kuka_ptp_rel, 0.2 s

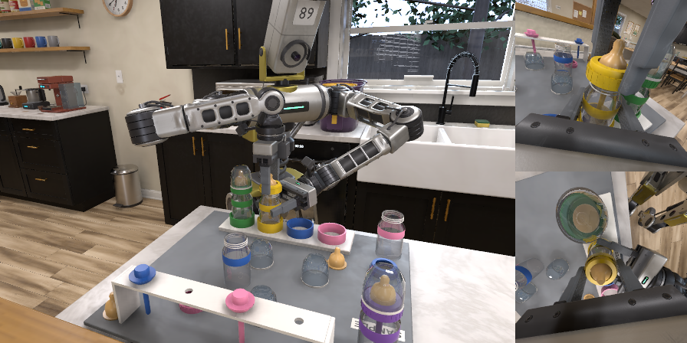R joints 92 58 -78 129 -81 100 -151, 332 -204 139, 0 0 -100, -67 74 0, 54. L joints 85 7 -119 106 -50 -27 -47, 333 -213 79, 14 -98 -17, -99 -14 0, 54. Torso joints 455. Base. Camera 1025 -578 450, -85 42 -33, 45 90 -2

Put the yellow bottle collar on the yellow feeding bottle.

R: PTP_REL {A1 -0.07, A2 0.50, A3 0.09, A4 0.26, A5 0.03, A6 0.01, A7 -0.24}
R: GRIP(48.2)
L: GRIP(48.3)
